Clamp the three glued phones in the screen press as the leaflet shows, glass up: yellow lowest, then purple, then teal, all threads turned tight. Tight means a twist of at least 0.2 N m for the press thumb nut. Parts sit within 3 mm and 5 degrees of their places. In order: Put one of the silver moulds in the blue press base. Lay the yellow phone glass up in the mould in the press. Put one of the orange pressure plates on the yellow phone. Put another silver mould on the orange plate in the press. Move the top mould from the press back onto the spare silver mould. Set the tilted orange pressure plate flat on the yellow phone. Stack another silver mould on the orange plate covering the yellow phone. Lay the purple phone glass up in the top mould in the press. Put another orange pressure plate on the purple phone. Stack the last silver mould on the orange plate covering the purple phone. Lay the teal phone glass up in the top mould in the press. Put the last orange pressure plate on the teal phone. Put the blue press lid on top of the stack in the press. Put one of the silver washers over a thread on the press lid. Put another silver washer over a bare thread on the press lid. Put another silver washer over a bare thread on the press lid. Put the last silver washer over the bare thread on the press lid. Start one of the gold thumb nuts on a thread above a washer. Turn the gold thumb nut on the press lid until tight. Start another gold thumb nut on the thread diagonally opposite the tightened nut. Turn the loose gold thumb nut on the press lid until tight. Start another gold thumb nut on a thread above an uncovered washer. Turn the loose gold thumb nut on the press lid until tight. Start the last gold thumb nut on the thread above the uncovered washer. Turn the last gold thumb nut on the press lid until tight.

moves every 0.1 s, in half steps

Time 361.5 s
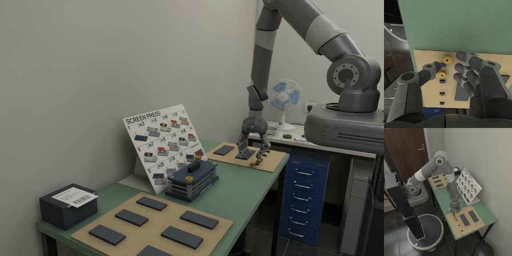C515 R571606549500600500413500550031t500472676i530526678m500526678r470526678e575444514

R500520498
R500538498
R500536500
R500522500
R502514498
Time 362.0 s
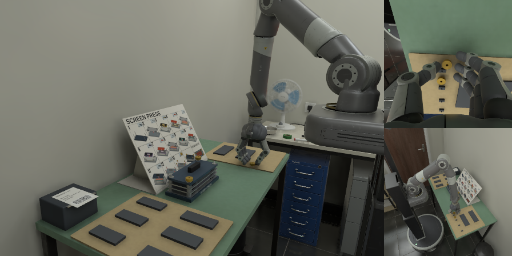C515 R571613549500600500413500550031t500472676i530526678m500526678r470526678e574450520

R500512498
R500510500
R500506502
hold
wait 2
Rt500505500i500494500m500496500r500495500
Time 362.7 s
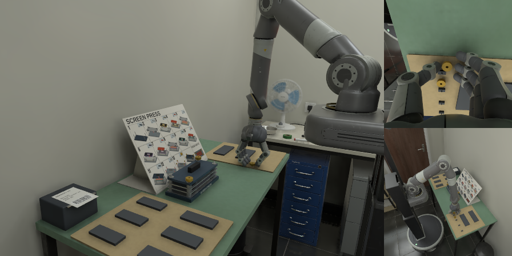C515 R571615549500600500413500550031t500472676i530526678m500526678r470526678e575451521

hold
Ri500494500m500496500r500495500
Rt500499500i500496500m500496500r500495500
Rm500496500
Rt500504499i500498499m500499500r500499499
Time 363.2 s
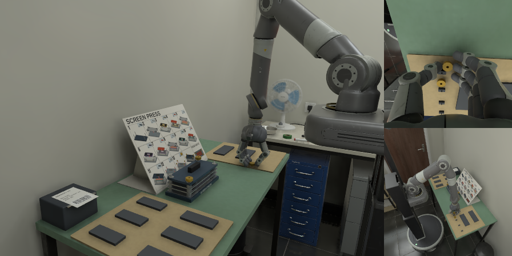C515 R571615549500600500413500550023t500474676i530519678m500521678r470519678e575451521

Rt500513496i500495498m500496498r500496498
Rt500520493i500491497m500492497r500492497
Ri500492497m500490496
R500496500t500514495i500494498m500487496r500494498
R500490500t500510497m500487497r500498500
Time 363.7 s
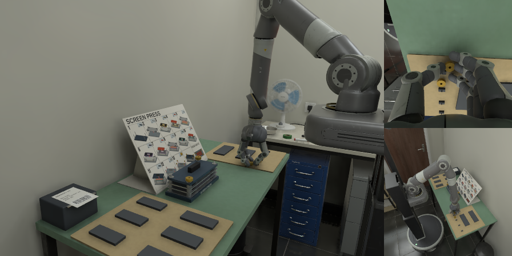C515 R571615549500600500413500550019t500483674i530510675m500525679r470512675e575451521

R500484500t500507498i500499500m500487496
R500474500t500505499i500501501m500487497r500501501
R500464500t500503500m500488497e495474468
R497450496t500502499i500502501r500502501e494466456
R493434493t500502499i500503501m500490497r500503501e498456444
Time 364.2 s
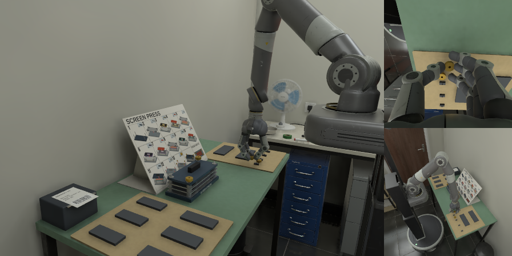C515 R571608549500600500413500550020t500482675i530510676m500524679r470511676e575444514

R480428485500484500500t500501499m500492497r500503501e502452433
R461430471500458500500t500501500i500503501m500493498r500503501
R448444461500434500500t500501500
R443466456500414500500t500503500m500492498
R443484458500404500500
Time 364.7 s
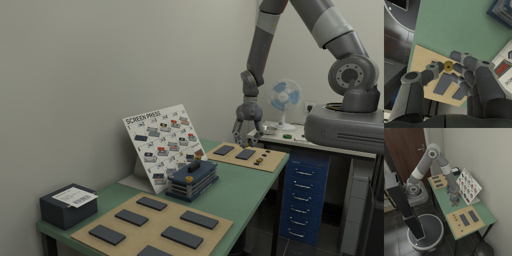C515 R560590540499600500400499504020t500478676i530513677m500522678r470515677e578433498

R446492461498402500500t500504499
R448498461498402500500m500495498
R448500461498404500500t500503499
R448500463498404502500i500501501m500495499
R448498463498404502500t500502499m500496499r500501501e496504503
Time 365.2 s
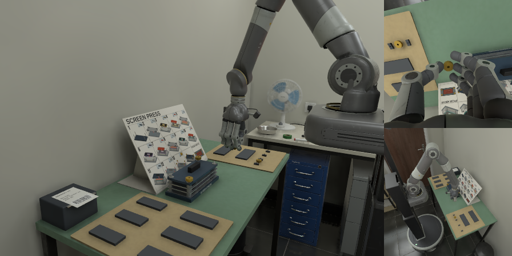C515 R545589530499600498439498421021t500478676i530514677m500522678r470515677e578432498

R448498461498404502500e490506499
R445500457498404500500e488508504
R441502456498408500500
R439502454498412500500
R443504458498432502500
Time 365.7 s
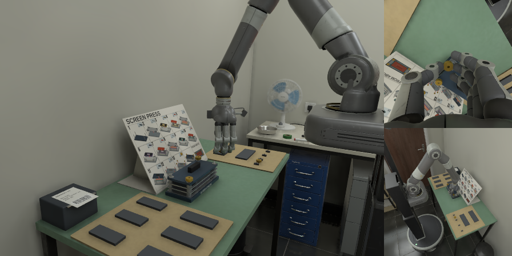C515 R529589518501600497525497403021t500478676i530515678m500522679r470516678e574435499

R457508466498462502500i500501500
R475508481500484500500
R491504493500496500500
hold
hold
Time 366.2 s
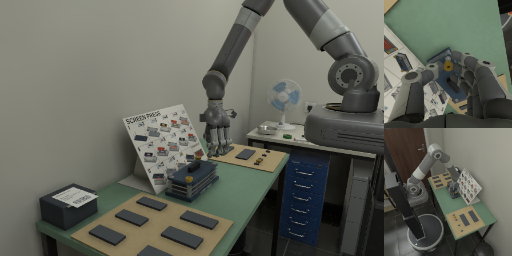C515 R523590513502600497543496410021t500478676i530515678m500522679r470516678e571437499

Ri500499500
Rm500495499
R500500500500498500500
Rm500496499
hold
hold
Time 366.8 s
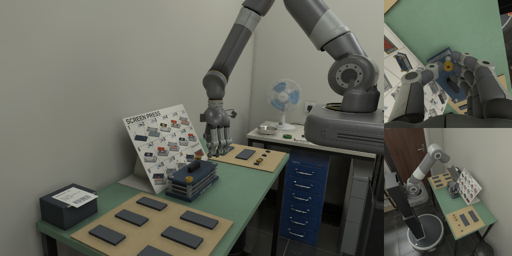C515 R523590513501600497543496410021t500478676i530515678m500522679r470516678e571437499

R502506500502500502500i500501500
R502514500
R502520498500500502500t500502499r500501500
R502520500
R502518502
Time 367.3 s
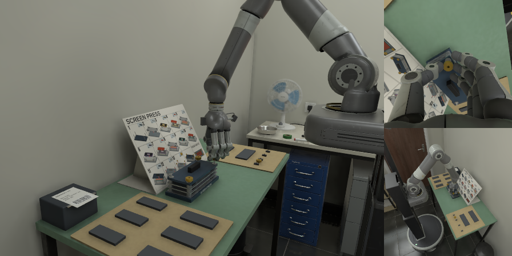C515 R523594513500600497543498410021t500477676i530515678m500522679r470517678e569439500

R500514500t500503499i500499500m500495498r500499499
R498510500t500504499m500494498
R500506500
R500504500t500505499i500499500m500494498r500499500
R500504500500506500500m500495499
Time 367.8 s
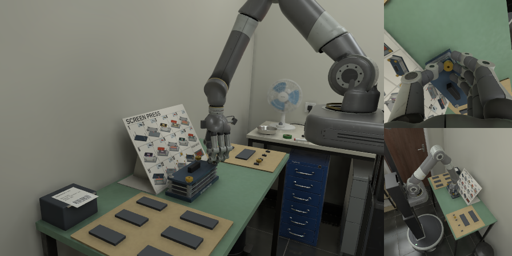C515 R523597513500600497543498410020t500478676i530515678m500521678r470516677e567441501

R500502500500534500500t500504499
R502500500500564500500
R502500500500588500500t500502499m500495498r500501500
R502500500500604500500i500501500e478496459
R502500500502608500500m500496499
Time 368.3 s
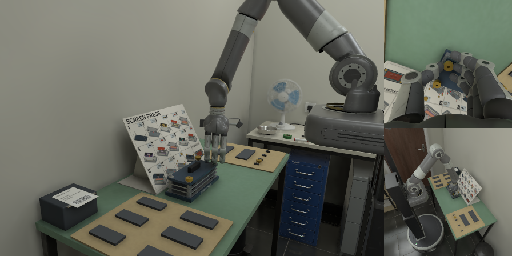C515 R524597513498600498479497402021t500478676i530514678m500522679r470516677e564440494

R502500498502608500500
R502500500500608500500m500494498
R502500500500608500500t500504499i500499500
R500500498500608500500r500499500
R500500498500608500500
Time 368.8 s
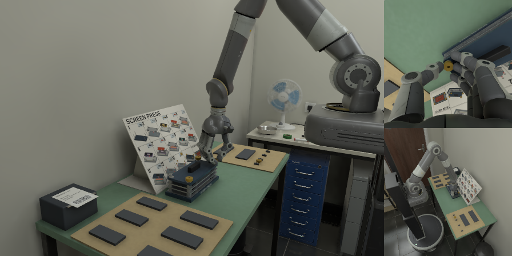C515 R524597512498600500408498461021t500478676i530515678m500522679r470516677e558440483

R502500498500608500500m500493498
R500500498500608500500m500495499e472512444
R500500500500608500500t500503499
R500500498500608500500r500501500
R500502500500608500500t500502499i500501500
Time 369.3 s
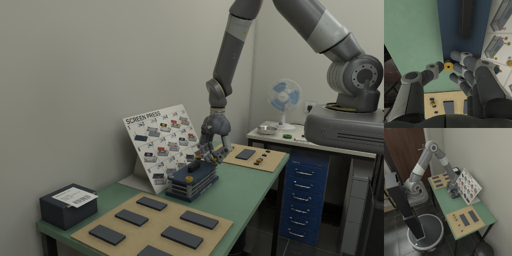C515 R524597512499600502421498561021t500478676i530514678m500522679r470515677e551443469

R500500500502608500500
R500500500502608500500m500495498
R500502500500608500500
R498500500500610500500t500503499i500499500m500494498r500499500e471538442
R500500500500610500500t500504499m500493498
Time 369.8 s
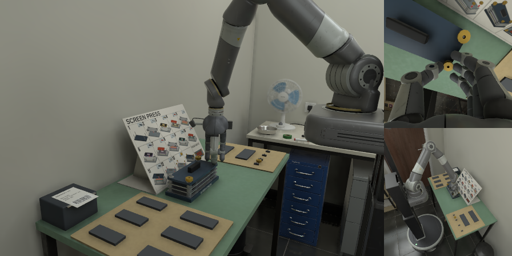C515 R523598512501600502515498599021t500478676i530515678m500522678r470516677e544451453

R500500500500608500500t500505499
R500500500500608500500
R500500500500608500500m500494499e479546453
R500500500500608500500t500504499m500495499
R500502502500608500500t500503499
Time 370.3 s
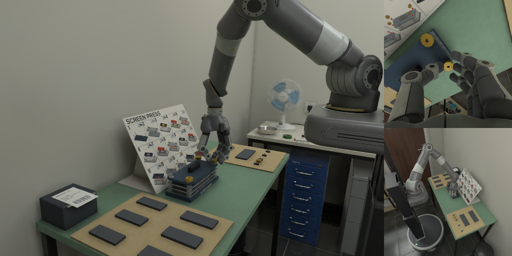C515 R523597512502600500597498525021t500478676i530514678m500522679r470515677e538463440

R500502502500608500500i500501500m500495498r500501500
R500500502500610500500t500502499m500496498
R500500500500610500500m500496499
R502502502500608500500m500496499
R502502500500606500500t500503499m500494498e489550469
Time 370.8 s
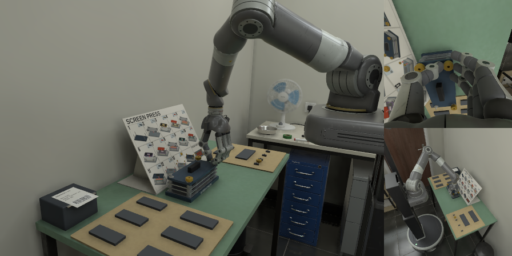C515 R523598513501600498569498428021t500478676i530515678m500522679r470516677e534475432

R502500500500594500500i500499500
R502500500500576500500t500504499m500494498r500499500
R500500502500544500500
R500500500500514500500
R500500500m500495499
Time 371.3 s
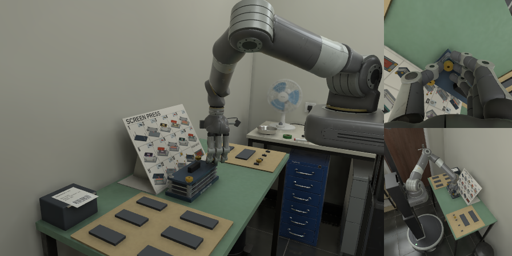C515 R523598513500600498518498402020t500478676i530514678m500522678r470516677e533483427

hold
Rt500503499
R500500500500500500500i500501500m500495499r500501500
R500500500500498500500t500502499m500497499
R500498498502482500500t500501500i500501500m500499500r500501500
R502496498504462499500t500499500m500501500
R502498498504434499500t500498500i500502500m500502500r500502500
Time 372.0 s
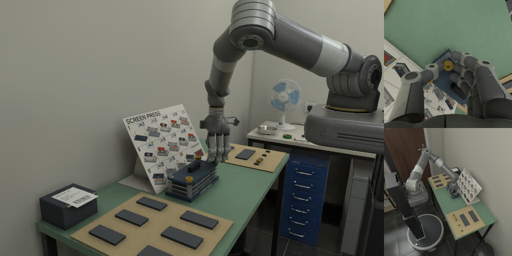C515 R523597513500600499528499404022t500477676i530515678m500522679r470516677e534481427

R500500498502408500500t500497500i500503500m500504500r500503500
R500498500500398500500t500496500i500505500m500505500r500505500
R500498500500394500500t500496499i500509500m500502499r500506500e510456529
R500500500500394500500t500498499r500506500
R500500500500394500500
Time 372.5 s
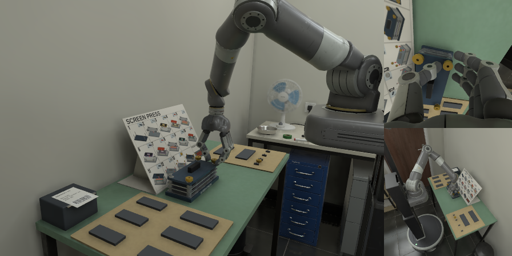C515 R523597512500600500596500474030t500472676i530523678m500526678r470523677e536469434

R500498502500394500500m500499500
R502498500500392500500
R500500500500392500500
R500500500500394500500e516464540
R500498500500394500500
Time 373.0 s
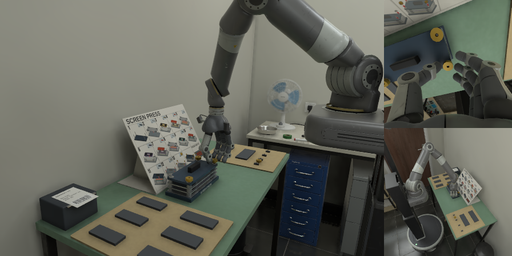C515 R523597513500600500571500570030t500472676i530525678m500525678r470525677e541457446

R502498500500394500500
R500500500500394500500
R500500500500394500500
R500498500500394500500
R500498500500394498500e519478544
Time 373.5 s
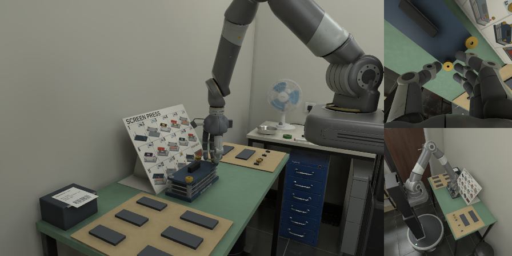C515 R523597512500600501475499597030t500472676i530525678m500525678r470525677e547447460

R500500500500394498500
R500500500498394500500
R502500502498396500500
R502500502500394500500e520488538
R500500498500394500500
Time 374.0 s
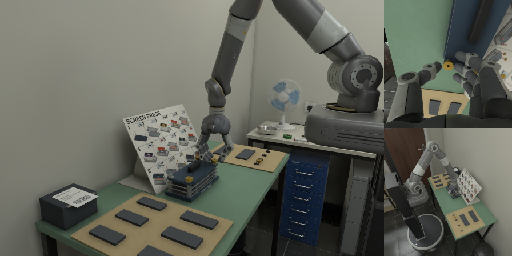C515 R524597513500600500404500528030t500472676i530525678m500525678r470525677e553442473

R500500498500394500500
R500500502500394500500
R500500502500394500500
R500500500500394500500
R500500500500394498500e515498532
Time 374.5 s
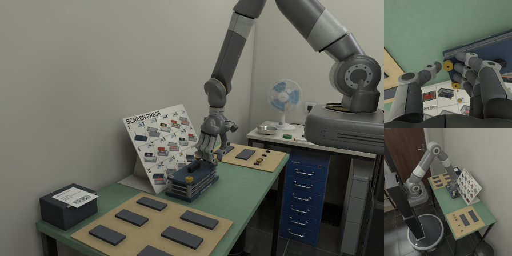C515 R523597512500600500428500431030t500472676i530525678m500525678r470525677e559440485

R500500500500396498500
R500502500500396500500
R500502500500406500500
R500500500498424500500
R500500500498456500500
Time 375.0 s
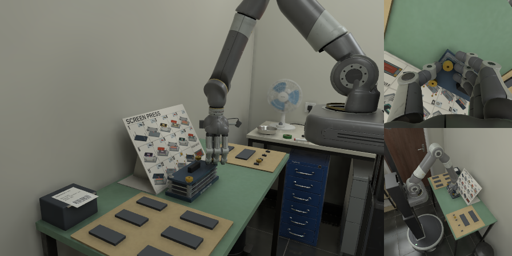C515 R523598512500600500512500401029t500472676i530525678m500525678r470525677e563440493

R500500500500486500500
hold
hold
hold
Rt500503500i500497500m500497500r500498500
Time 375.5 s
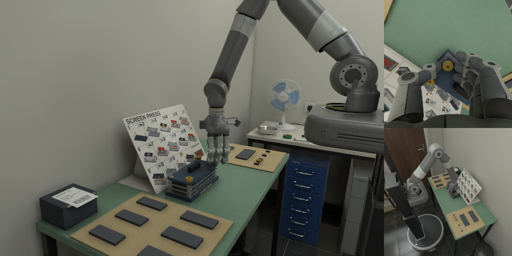C515 R523598512500600500518500402029t500472676i530525678m500525678r470525677e563440494

Rt500504500i500496500m500495500r500496500
Rt500504500i500496500m500495500
Rt500504500i500496500m500496500r500496500
Rt500502500i500499500m500499500r500500501
Rt500509497i500496499m500495498r500497499
R500500500500504500500t500516493i500493497m500491496r500494497
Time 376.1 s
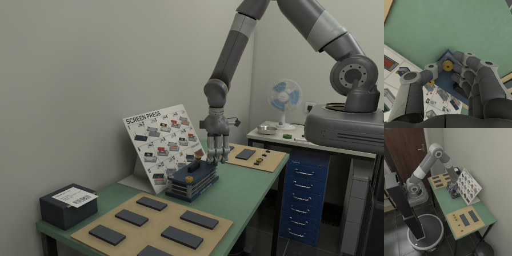C515 R523598512500600500518500402021t500477676i530520678m500521678r470521678e563440494

R502500500500530500500r500493497
R502500498500562500500t500514495i500495499m500489497r500495499e486500474
R501500496500590500500t500512496
R501500496500606500500
R500500498500612500500t500511496
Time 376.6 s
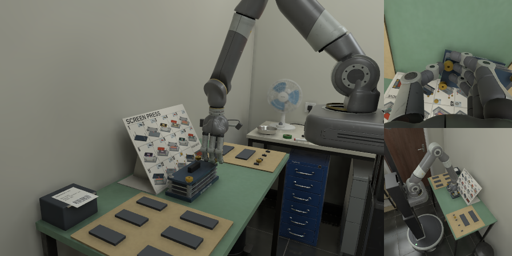C515 R523598513500600500455500411019t500479675i530513676m500522678r470514676e560440488

R500500498500614500500t500510497i500501500m500489497r500501500
R499500496500614500500t500508498m500491498r500502501e475506453
R500500498500614500500t500507498i500502501
R498502498500612500500t500506498i500502501m500491497r500502501
R498502498500612500500t500505498i500502501m500493498
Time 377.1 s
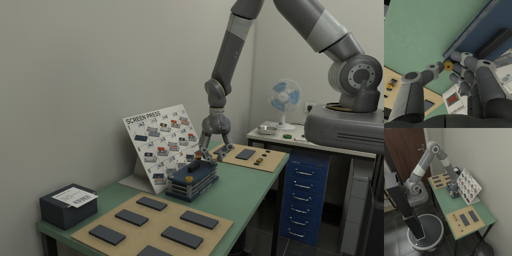C515 R524598512500600500400500498019t500479675i530514676m500522679r470515676e554442477

R498500498500614500500t500504499i500502501r500502501
R498502498500612500500e474518447
R500502500500612500500t500504499i500502500r500502500
R500502500500612500500
R500502500500610500500t500504499r500501500
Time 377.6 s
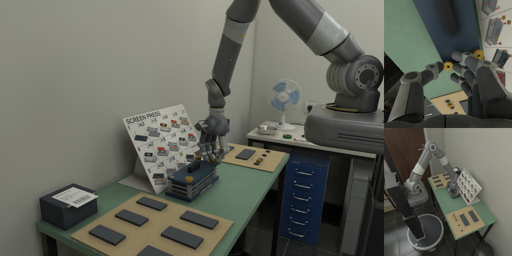C515 R523598512500600500453500588020t500478676i530517677m500521679r470518677e548446463

R500502500500612500500
R500502500502612498500t500505498m500493498e473534441
R500502500500612498500i500499500r500499500
R500502500500612500500t500506498m500492498e476540445
R502502502500612500500
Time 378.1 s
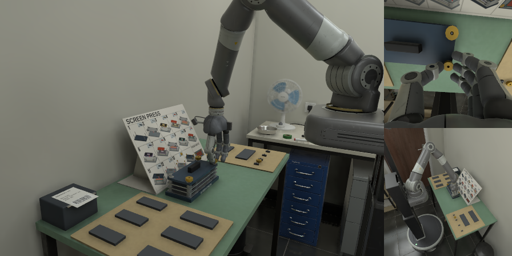C515 R523598512500600500557500582020t500478675i530517677m500522679r470518677e541455449

R502502500502608500500i500499500r500499500
R502502500502606500500
R502502500500606500500
R502502500500606500500
R502502500500608500500t500505498i500501500r500501500e486548458
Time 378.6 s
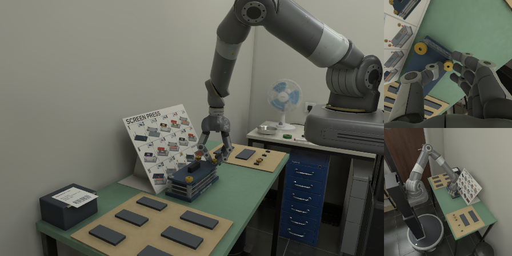C515 R523598512500600500600500492020t500478675i530516677m500521679r470517677e537467436

R502502500500608500500t500504499m500493498
R502502500500604500500
R502502500500602500500t500505499
R502502500498598500500t500506498e490550471
R500502500498588500500
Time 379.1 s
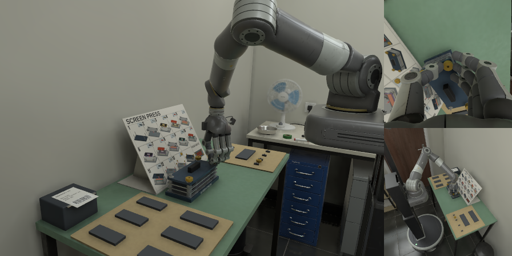C515 R523598512500600500547500412020t500478676i530517677m500521679r470518677e534480427

R500502500500566500500
R502502500500530500500
hold
hold
R500500498500482498500t500503499m500496499
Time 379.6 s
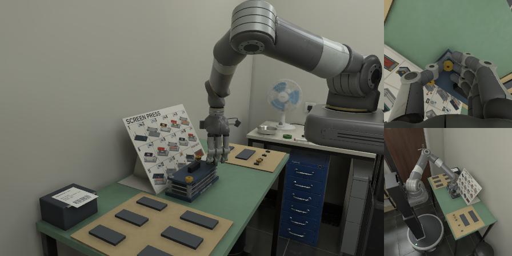C515 R523598513500600500518500402020t500478676i530517677m500521679r470518677e533484425

R500498498500460498500t500501500m500499500
R502498500500432500500t500499500i500502500m500502500r500502500
R502498500500406500500t500497500i500503500m500503500r500503500
R500498500500396500500t500496500i500505500m500504500r500505500
R498500498500394500500
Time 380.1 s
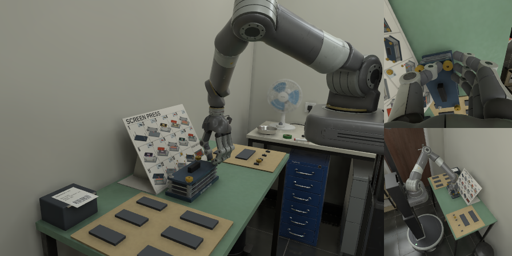C515 R523597512500600500578500437026t500474676i530519677m500524679r470520677e535474430

R500500500500394500500i500503500m500503500
R500498502500392500500i500503501m500501500r500502501
R502498502500394500500m500500499r500502501e513458536
R500500500500394500500i500502501
R500500498500394500500
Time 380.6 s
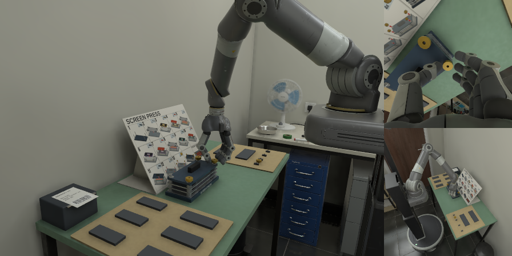C515 R523598512500600500594500535029t500473676i530524678m500525678r470524678e538462441

R500498500500394500500i500501500r500501500
R502498502500392500500i500501500
R500500500500394500500
R500500500500394500500e519470544
R500498500500394500500
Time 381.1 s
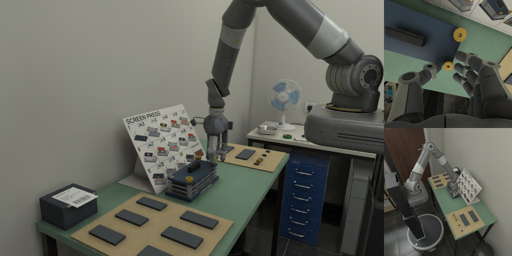C515 R523598512500600500517500599029t500473676i530525678m500525678r470525678e544451454

R500500500500394498500
R500500500500394498500
R500500500498394500500
R500498500498394500500
R502498502500394500500e520484542
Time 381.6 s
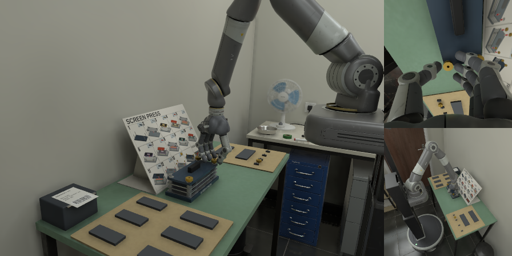C515 R523597512500600500423500564029t500473676i530525678m500525678r470525678e550444468

R500500500500394500500
R500500498500394500500
R500500502500394500500
R502500502500394500500
R500500500500394500500
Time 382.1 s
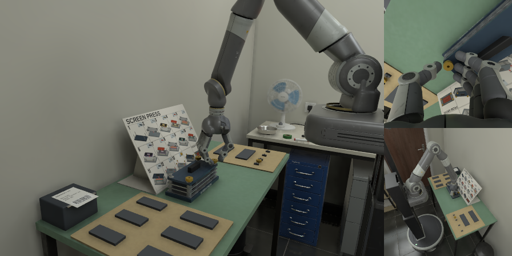C515 R523598512500600500406500466029t500473676i530525678m500525678r470525678e556441480

R500500500500396500500e517496532
R500502500500396498500
R500502498500394498500
R500500500498396500500
R500500502498406500500
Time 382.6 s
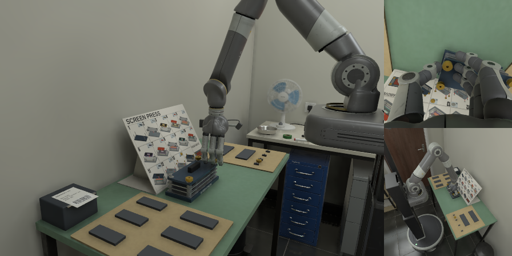C515 R523598512500600500481500402029t500473676i530525678m500525678r470525678e561440490

R500502502500422500500
R500502498500456500500
R500500498500486500500
hold
hold
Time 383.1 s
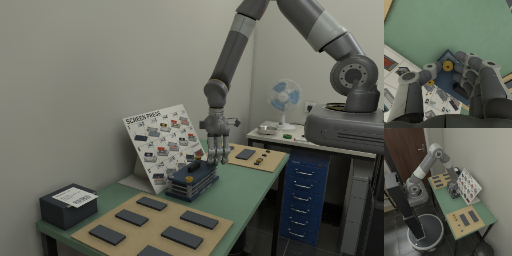C515 R523598512500600500519500402029t500473676i530525678m500525678r470525678e563440494

Rt500504500i500497500m500497500r500497500
Rt500505500i500495500m500495500r500495500
Rt500505500m500495500
Rt500502500i500500499m500499500r500499500
Rt500507497i500498499m500497499r500498499
Rt500513495i500496498m500494498r500496498
R502500500500504500500t500514494i500495498m500493497r500495498
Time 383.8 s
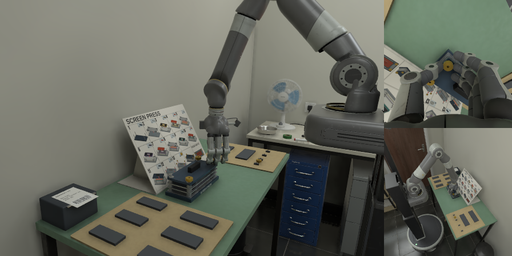C515 R523598513500600500518500402022t500477676i530519677m500522678r470519677e563440494

R502500498500530500500t500514495i500495499m500492497r500495499
R502500498500564500500m500491497e486500474
R501500496500590500500t500512496m500490497
R501498496500606500500t500511496
R501498496500612500500t500510497
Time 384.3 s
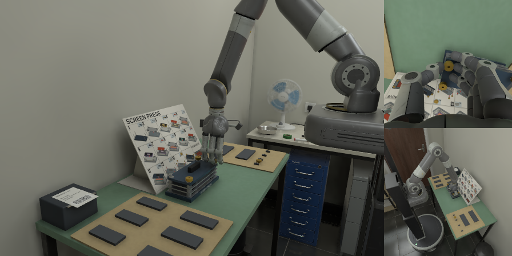C515 R523598513500600500455500411020t500479675i530515676m500523678r470515676e560440488

R499500496500612500500t500509497m500491497
R499500496500614500500t500508497i500501500r500501500e475506453
R498500498500614500500i500501501m500492498
R498500498500614500500t500507498
R498498498500614500500r500501501
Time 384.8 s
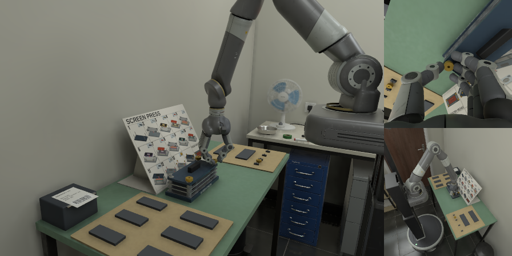C515 R524598513500600500400500498021t500479675i530516677m500523678r470515676e554442477

R498500498500614500500i500501500
R498500500500612500500e474518447
R498500500502612500500t500507498
R498500500502612500500t500506498
R498500502500610500500m500493498r500501500
